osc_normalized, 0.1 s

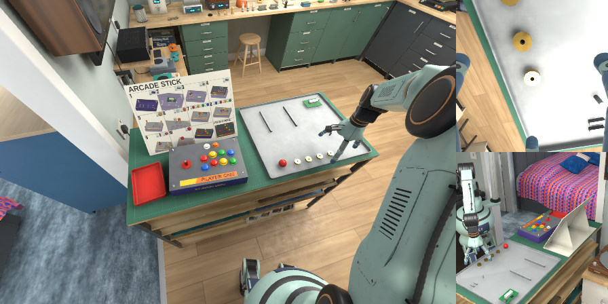R 538 -180 70, 0 0 -100, 94 -34 0, 142, tips 0 -82 147, 71 40 147, -71 41 147. Base. Camera 43 219 673, 56 7 -83, 13 -99 0

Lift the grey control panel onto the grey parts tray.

[-0.003, 0.025, 0.003, 0.007, 0.001, 0.028, -1.00, 0.000, 0.014, 0.001, -0.013, -0.006, 0.001, 0.017, -0.009, 0.000, 0.000, 0.000, 0.000]
